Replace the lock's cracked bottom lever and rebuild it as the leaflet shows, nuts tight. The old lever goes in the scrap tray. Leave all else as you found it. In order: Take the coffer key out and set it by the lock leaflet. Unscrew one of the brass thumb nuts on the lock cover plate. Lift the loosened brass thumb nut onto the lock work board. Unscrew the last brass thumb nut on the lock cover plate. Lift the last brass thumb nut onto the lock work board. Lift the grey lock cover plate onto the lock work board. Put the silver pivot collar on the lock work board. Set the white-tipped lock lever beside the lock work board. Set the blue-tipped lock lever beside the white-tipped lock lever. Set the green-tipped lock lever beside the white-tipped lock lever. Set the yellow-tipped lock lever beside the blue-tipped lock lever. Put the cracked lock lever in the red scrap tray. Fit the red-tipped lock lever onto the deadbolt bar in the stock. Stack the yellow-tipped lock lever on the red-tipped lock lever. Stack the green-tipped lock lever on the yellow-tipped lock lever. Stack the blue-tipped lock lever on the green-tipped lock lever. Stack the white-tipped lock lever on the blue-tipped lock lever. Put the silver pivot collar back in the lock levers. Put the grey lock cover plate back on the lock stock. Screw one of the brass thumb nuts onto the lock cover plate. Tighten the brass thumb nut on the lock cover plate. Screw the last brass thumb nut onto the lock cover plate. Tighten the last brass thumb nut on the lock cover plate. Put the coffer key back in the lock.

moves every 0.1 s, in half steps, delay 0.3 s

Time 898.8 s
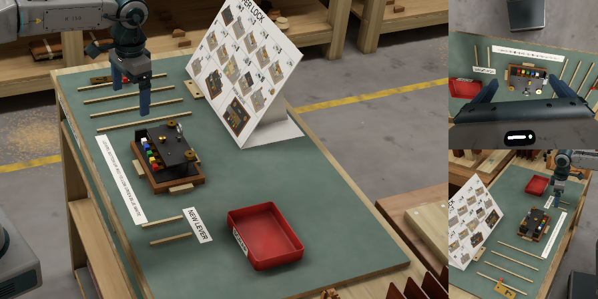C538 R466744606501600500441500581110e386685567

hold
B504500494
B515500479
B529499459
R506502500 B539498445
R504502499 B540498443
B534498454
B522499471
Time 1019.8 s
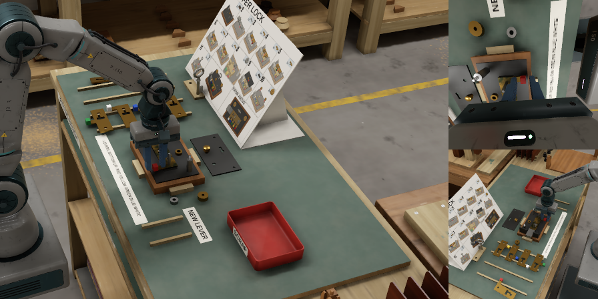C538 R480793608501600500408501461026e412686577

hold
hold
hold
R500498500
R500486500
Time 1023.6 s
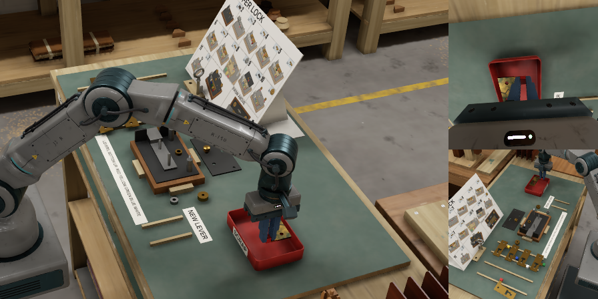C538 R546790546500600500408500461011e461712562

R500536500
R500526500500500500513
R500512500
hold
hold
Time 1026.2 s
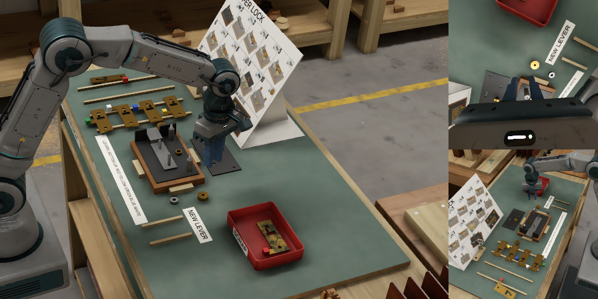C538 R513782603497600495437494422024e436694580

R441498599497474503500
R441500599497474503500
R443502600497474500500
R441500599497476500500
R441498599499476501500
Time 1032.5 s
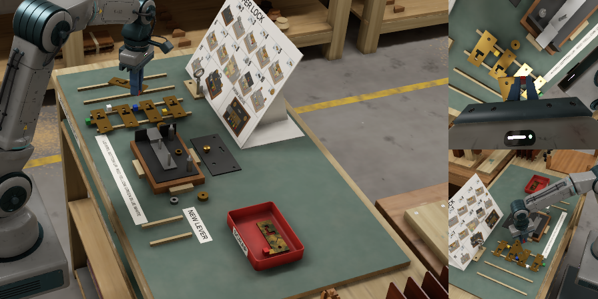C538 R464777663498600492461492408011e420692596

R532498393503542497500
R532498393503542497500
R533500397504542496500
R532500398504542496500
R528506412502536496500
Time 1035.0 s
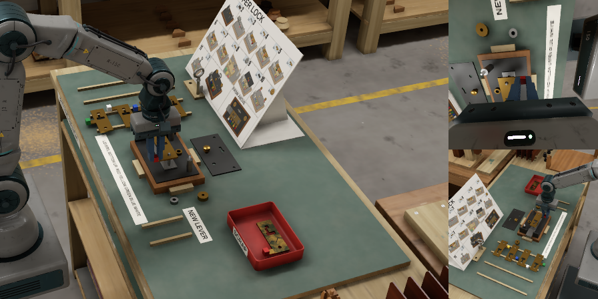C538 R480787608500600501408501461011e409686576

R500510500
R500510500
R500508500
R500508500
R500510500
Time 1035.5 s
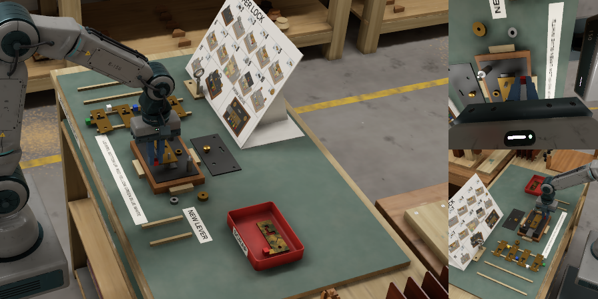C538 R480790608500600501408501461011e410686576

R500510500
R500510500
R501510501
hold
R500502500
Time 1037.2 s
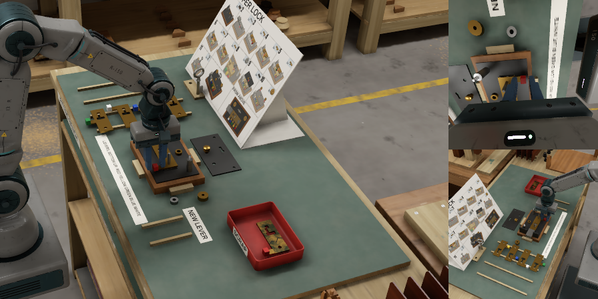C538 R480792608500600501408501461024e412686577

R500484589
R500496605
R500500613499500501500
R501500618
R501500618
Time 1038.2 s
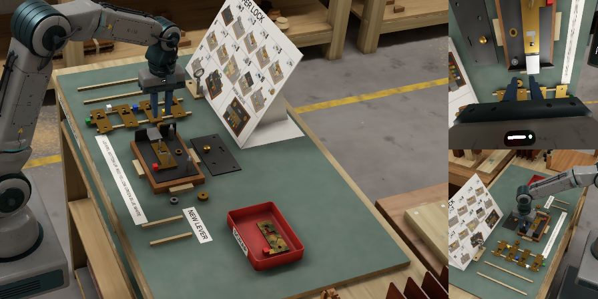C538 R481781651500600500408500461024e423692593

R501560558
R500556530e512524535
R499540511e505512520
hold
R501506499
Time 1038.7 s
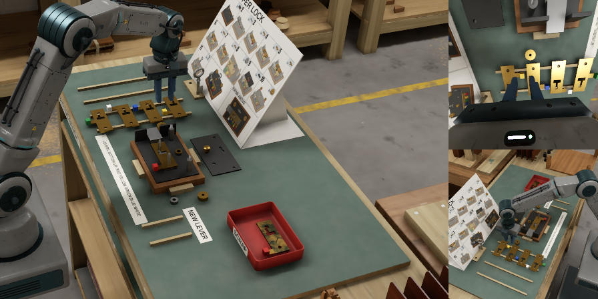C538 R481789675500600499408500461024e432701608

hold
hold
R500512500
R499524499501500499500
R499524499
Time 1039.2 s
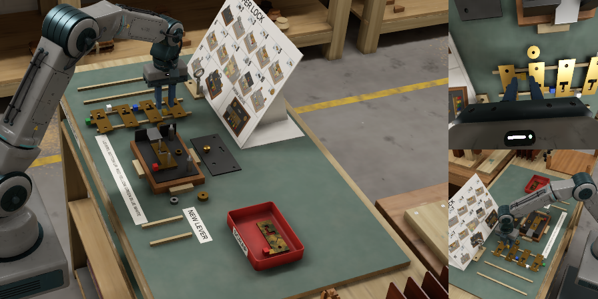C538 R481795676500600500408500461024e433703610

R499514499
R500506500
R500504500
hold
R500500500500500500476
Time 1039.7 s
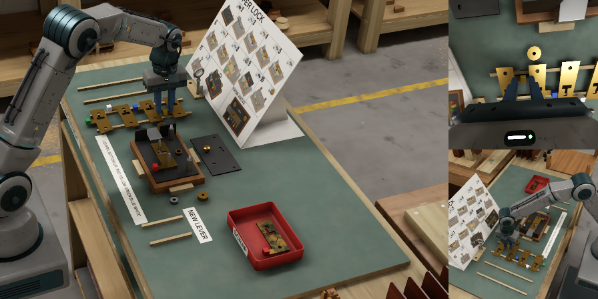C538 R481798676501600501408501461024e433703611

hold
hold
hold
R501492499
R501480499
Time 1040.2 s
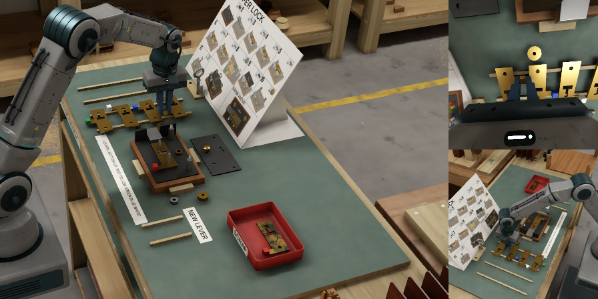C538 R481799676501600501408501461011e434703611

R500458494
R499432487
R499420466
R496426439
R496450415
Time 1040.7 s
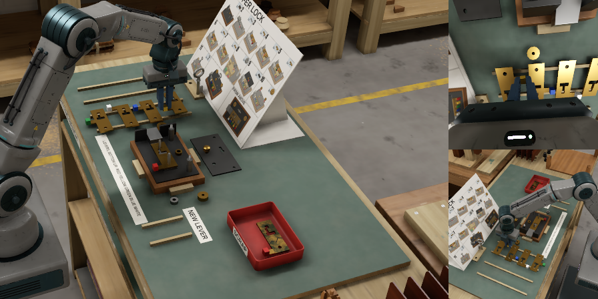C538 R481793675501600501408501461011e433702610

R496472401
R495490394
R494498392
R496500391
R497500392
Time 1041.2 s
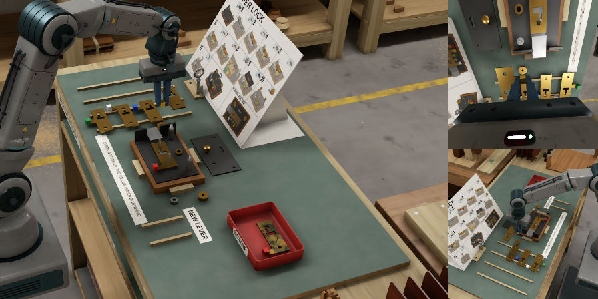C538 R480780654501600501408501461011e422692593

R495498394
R494498395
R495498405
R498500423
R498506448
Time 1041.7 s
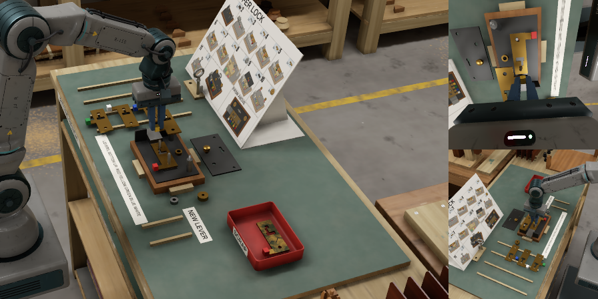C538 R479780629501600501408501461011e414687582

R500514470
R501516486
hold
R499502499
hold
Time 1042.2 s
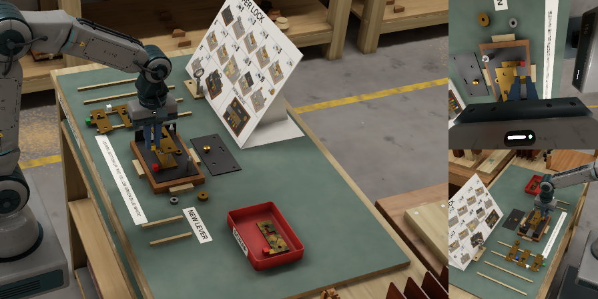C538 R478782613501600501408501461011e407686576

hold
R501500501
R500504503
R500506503
R500508500
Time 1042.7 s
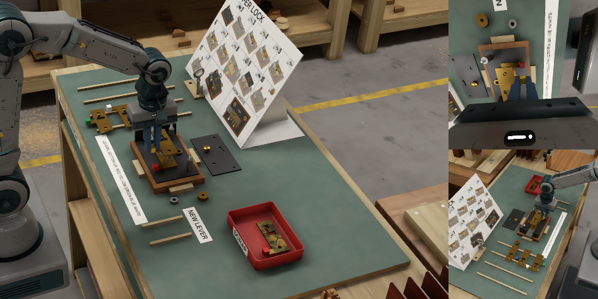C538 R478783613501600501408501461011e407686576

R500508500
R500510500
R500510500500500500500
R500510500
R500510500
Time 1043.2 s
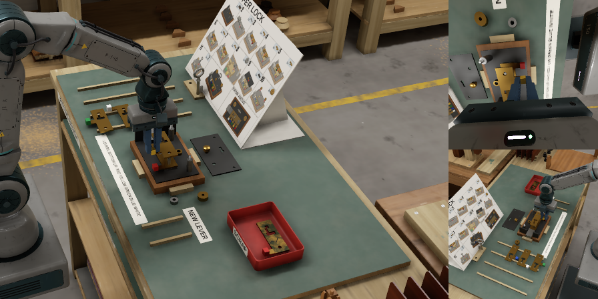C538 R478785613500600500408501461011e408686576

R500510500
R500510500
R500510500
R500510500
R500510500
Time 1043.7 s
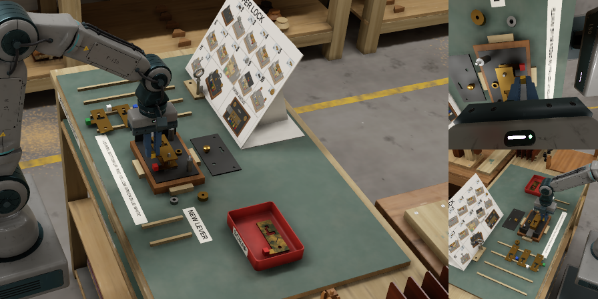C538 R478788613500600500408501461011e410686577

R500510500
R500510500
R500510500
R500510500
R500508500
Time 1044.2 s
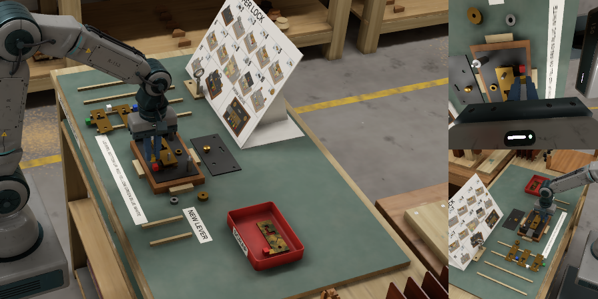C538 R478791613500600500408500461011e411686578

hold
R500500500
hold
hold
hold
hold
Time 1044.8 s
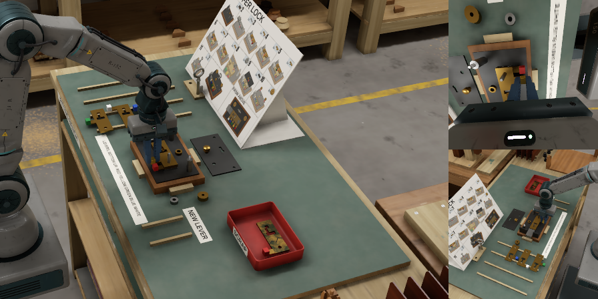C538 R478792613501600500408501461011e412686578

hold
R500500500500500500513
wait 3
R500496500
R500484500
R497468503
R487452512
R475448526
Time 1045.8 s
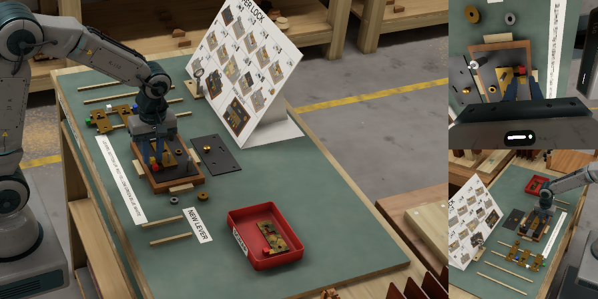C538 R478792613500600500408501461024e412686578

R455464543
R440484559
R427496571
R420500578
R417502581
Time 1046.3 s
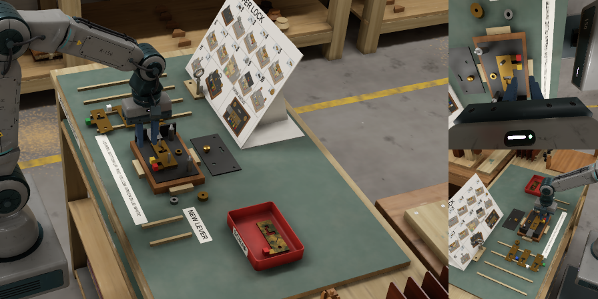C538 R473782618501600500408501461024e405685576

R417500581
R417500581
R418502579
R421506577499498501500
R427514571
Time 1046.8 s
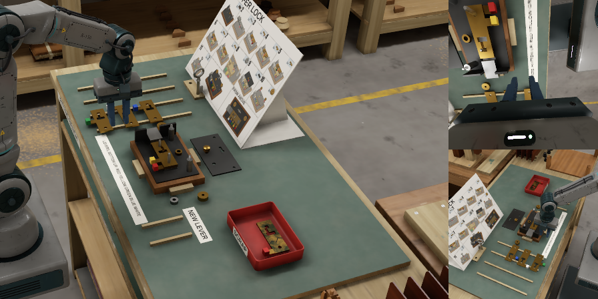C538 R453782639501600500408501461024e402685577

R442540558
R458560543
R478558523
R490540509
R499520499
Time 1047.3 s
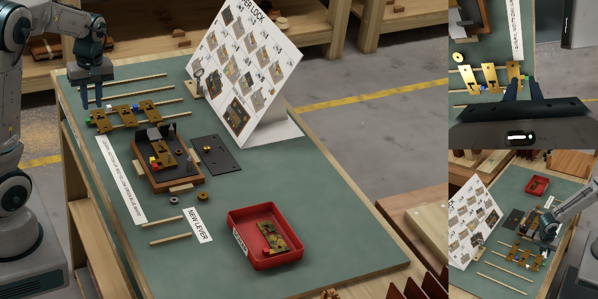C538 R434785658500600499408500461024e405686585

hold
hold
R500500500
R500512500503500500500
R500522500
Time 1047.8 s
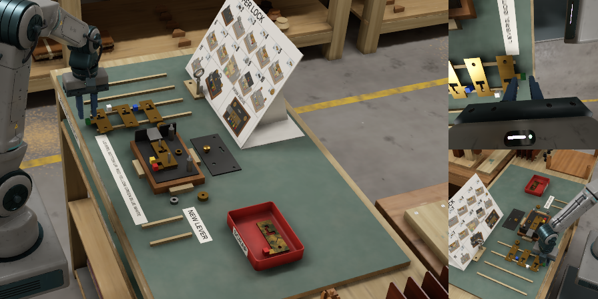C538 R431795661500600500408500460024e408688591

R500522500503502500500
R500516500
hold
hold
hold
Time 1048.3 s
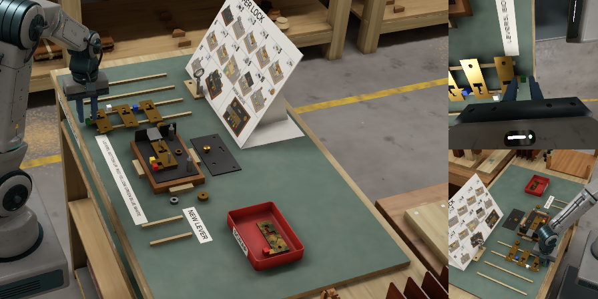C538 R431798661500600501408500461024e409688592

R500500500500498500476
hold
hold
hold
R500494500
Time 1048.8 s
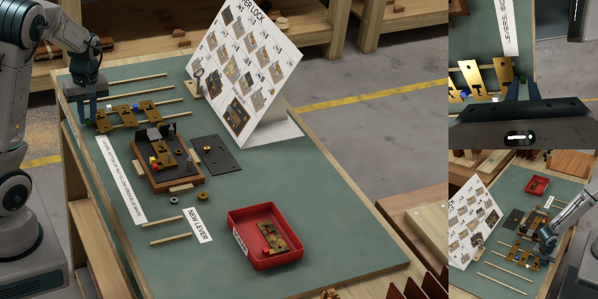C538 R431799661500600502408501461011e410688592

R500482500
R504458496
R510432491
R524422479
R543428461
R562450444
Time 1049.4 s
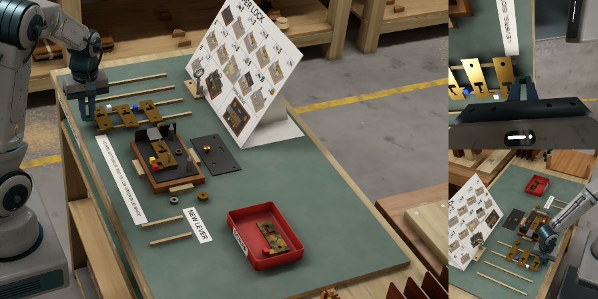C538 R431795661500600501408500460011e408688590

R573472434499500499500
R577490430
R577498427
R579500426
R580500428
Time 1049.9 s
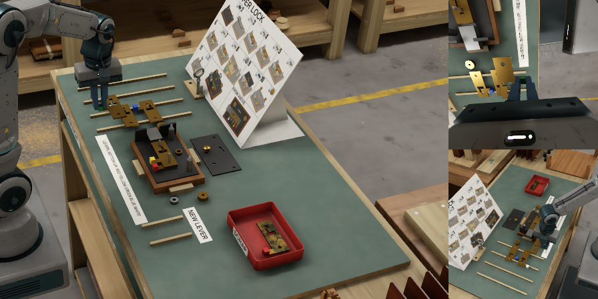C538 R443780649500600502408501460011e402685579

R579500429
R577500430
R567500437499502499500
R555500450
R537506466
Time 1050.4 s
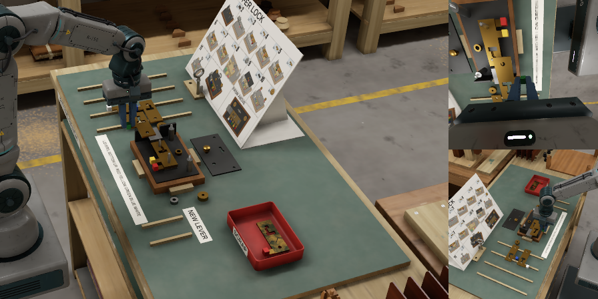C538 R463780630500600501408501460011e403685576

R522514480
R510516491
hold
hold
hold
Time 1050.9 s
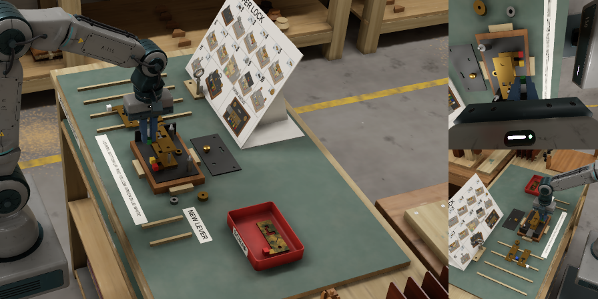C538 R475782619501600501408501461011e407686576

R500500500
R500502500501500501500
R500506500
R500508500
R500510500
R500510500
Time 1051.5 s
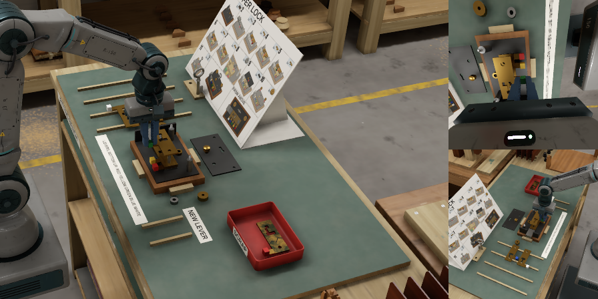C538 R476783618501600501408501461011e408686577

R500510500
R501510501
R501510501
R500510500
R500510500
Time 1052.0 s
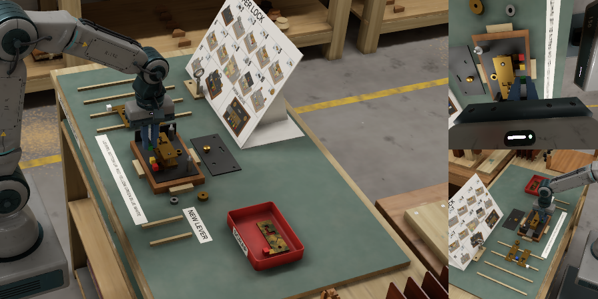C538 R476786618500600501408500461011e409686577

R500510500
R500510500
R500510500
R500510500
R500510500
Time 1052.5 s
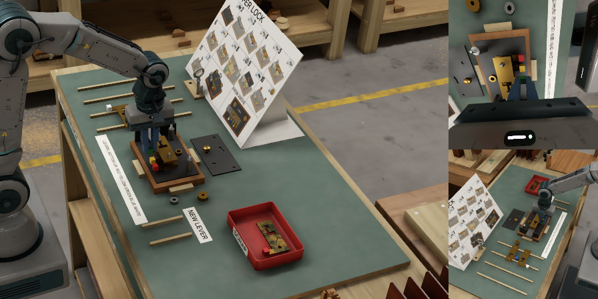C538 R476788618500600501408501461011e410686578

R500508500
hold
hold
R500502500499500501513
hold
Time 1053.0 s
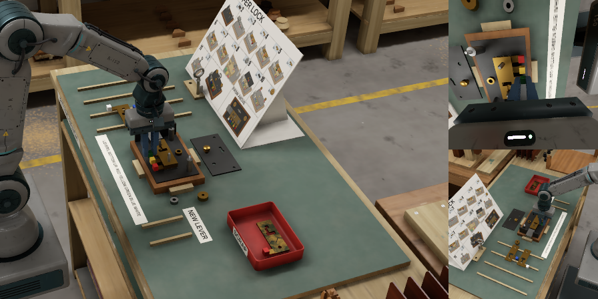C538 R476791618500600501408501461011e411686579

hold
hold
R500498500
R500486500
R500472503
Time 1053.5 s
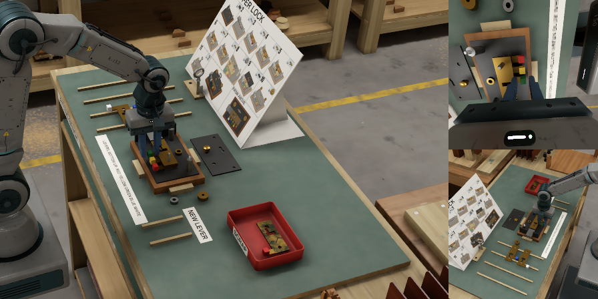C538 R476791618500600501408500461024e412687579

R496456514
R493452531
R486466553
R479486573
R477498591
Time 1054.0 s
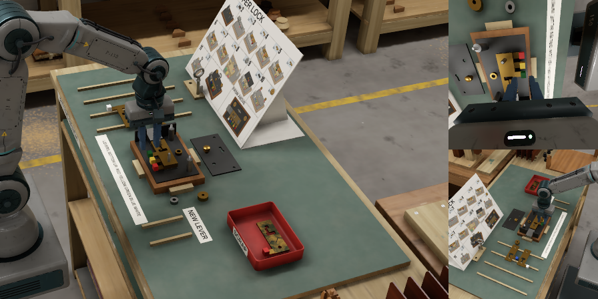C538 R475785620500600501408500461024e410686578

R474498602
R472500609
R472500609
R472500609
R472500606
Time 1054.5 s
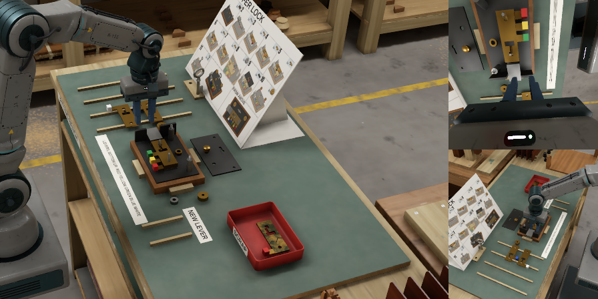C538 R470782642500600500408500461024e413687583

R474506602
R474516594500498500500
R479540575
R486558556
R493556531
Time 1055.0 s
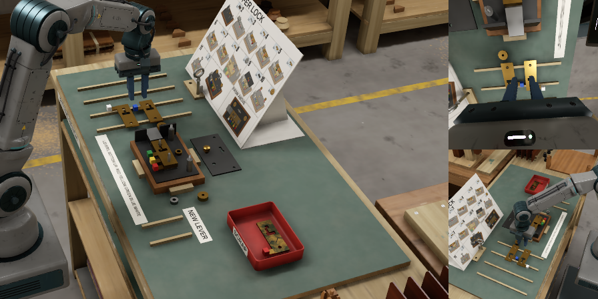C538 R463782669500600500408500461024e420692597

R497540511
R500520500
R501508499
hold
hold
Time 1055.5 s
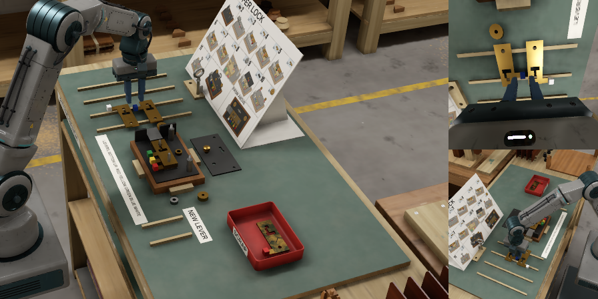C538 R460794680500600500408500460024e425698608

R500512500500502497500
R500524500
R500524500500500497500
R501516499
hold
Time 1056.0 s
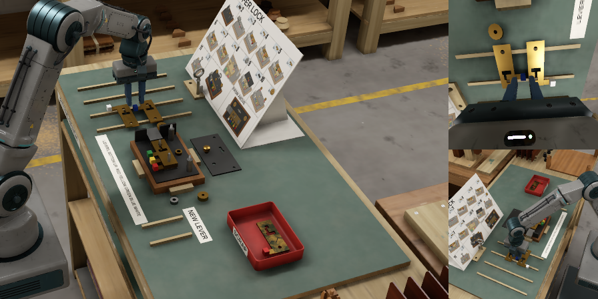C538 R461796679501600500408501461024e426698608

R500502500
R500500500
R500500500500500500476
hold
hold
hold
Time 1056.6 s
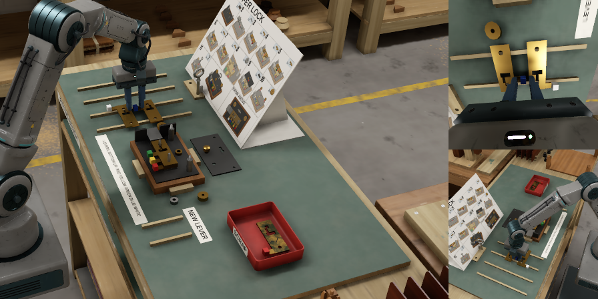C538 R461799679502600500408502461024e426699609

R500492500
R500478500
R502452493
R505426482
R511418458
